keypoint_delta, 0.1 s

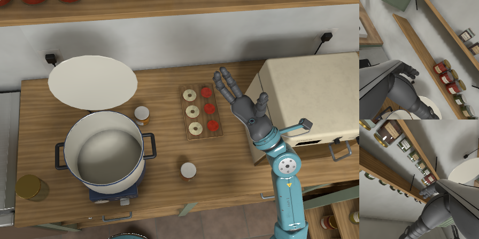R 172 560 313, -38 -90 21, -60 41 68, 96, tips 15 -12 123, 21 106 124, 4 106 125. L -385 499 184, 59 20 79, 78 -42 -47, 96, tips 15 12 123, 21 -106 124, 4 -106 125. Camera 1240, 7 92 38, 100 -8 0

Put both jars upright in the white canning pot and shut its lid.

R471549504635538617569495552t500500500 L500500500
